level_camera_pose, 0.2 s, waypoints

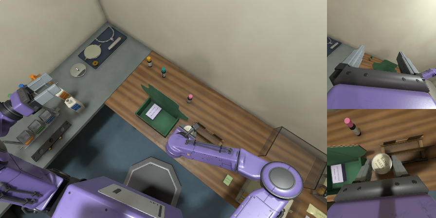R 106 826 146, 35 83 44, 79 -1 -62, 56. L -403 493 255, 69 7 72, 69 -38 -62, 94. Base. Camera 958, -3 95 30, 100 3 0
R527707287535583544579499438056 L399623314569507572569462438094 B500500500

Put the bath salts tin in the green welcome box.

R511708295535583544579499439054
